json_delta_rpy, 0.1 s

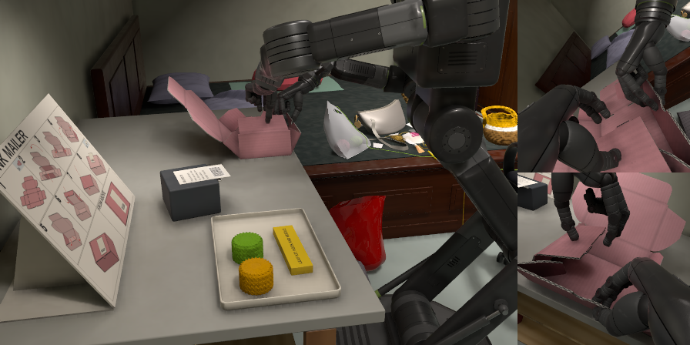R 339 -285 847, 8 41 -91, 96 22 18, 0, tips 15 39 123, 23 51 125, 7 52 123, -10 43 55, -22 42 50. L 403 -209 904, 7 -28 -96, -24 92 -29, 45, tips 16 -18 124, 24 -78 126, 6 -78 125, -10 -40 66, -22 -39 60. Base. Camera 354 1215 1333, 5 -92 -40, -100 -4 -3

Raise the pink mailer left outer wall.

{"right": {"position": {"x": 0.3, "y": 0.6, "z": 0.1}}, "left": {"position": {"x": -3.0, "y": 12.3, "z": 8.6}, "rotation": {"roll": -1.1, "pitch": -0.3, "yaw": 0.4}, "grip": 0.47, "thumb": {"thumb_x": -0.9, "thumb_y": 1.0, "thumb_z": -0.1}}}
